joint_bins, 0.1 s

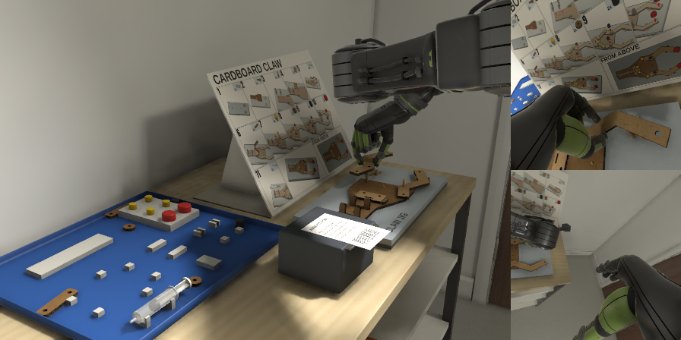R joints 115 46 -75 128 -93 100 -99, 380 -140 362, 0 0 -100, 100 0 0, 96, tips 15 -12 123, 21 106 124, 4 106 125, -13 107 122, -28 104 102. L joints 76 9 -90 69 45 -106 126, 571 103 66, 4 3 -100, -39 -92 -5, 7, tips 16 -32 124, 16 -64 125, 7 -45 63, -10 -43 56, -22 -42 51. Torso joints 417. Base. Camera -465 675 450, 90 -28 -33, -29 -96 0

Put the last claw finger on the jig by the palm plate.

128 128 128 128 128 128 128 255 128 128 128 128 128 128 128 128 128 128 128 128 128 128 128 128 129 128 129 128 129 128 0 128 128 128 128 128 128 128 128 128 128 128 128 128 128 128 128 128 128 128
